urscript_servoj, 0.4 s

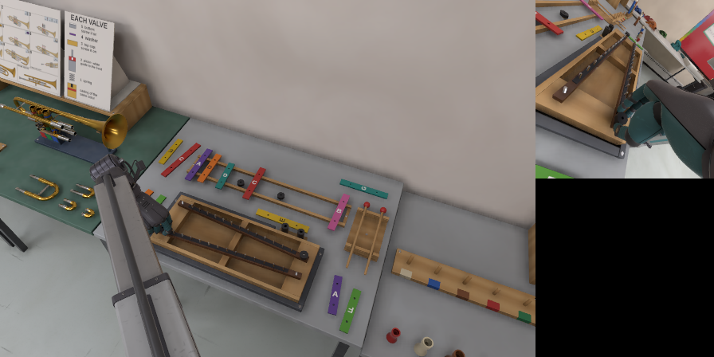R joints -71 77 326 -20 -109 147, 341 641 65, 0 -1 -100, 23 -97 1, 20, tips 16 30 122, 25 65 123, 6 65 123, -8 29 64, -17 31 56. Torso joints 701. Base. Camera 111 7 1000, 47 44 -76, 69 -73 1
servoj([-1.2445, 1.3523, 0.326, -0.3441, -1.9059, 2.5653])
rq_move(201)
set_thumb([0.016, 0.030, 0.122])
set_index([0.025, 0.065, 0.123])
set_middle([0.006, 0.065, 0.123])
set_ring([-0.008, 0.029, 0.064])
set_little([-0.017, 0.031, 0.056])
set_torso([0.701])
set_base([0.000, 0.000, 0.0000])

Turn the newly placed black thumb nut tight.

servoj([-1.2963, 1.3442, 0.265, -0.5825, -1.6299, 2.0474])
rq_move(184)
set_thumb([0.016, 0.027, 0.122])
set_index([0.024, 0.068, 0.123])
set_middle([0.006, 0.069, 0.123])
set_ring([-0.009, 0.029, 0.064])
set_little([-0.017, 0.031, 0.057])
